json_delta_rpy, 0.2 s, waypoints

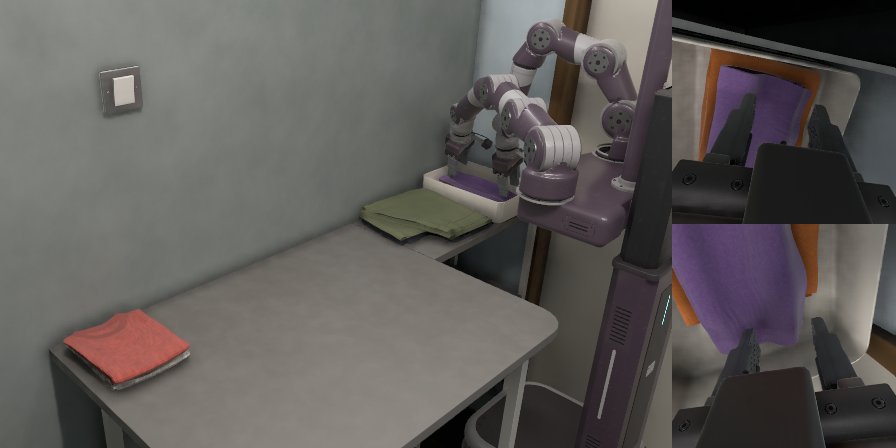R 379 -212 849, 0 -30 -95, 3 -95 30, 52. L 572 -210 866, 22 -35 -91, 2 -93 36, 52. Base. Camera -639 1609 1667, 63 -65 -43, -71 -70 2

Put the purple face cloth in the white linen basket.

{"right": {"position": {"x": -0.1, "y": -4.8, "z": 9.9}, "rotation": {"roll": -0.1, "pitch": 0.0, "yaw": 0.0}}, "left": {"position": {"x": -0.1, "y": -5.0, "z": 8.9}}, "base": {"forward": -0.1, "left": -0.1, "turn_left": 0.0}}
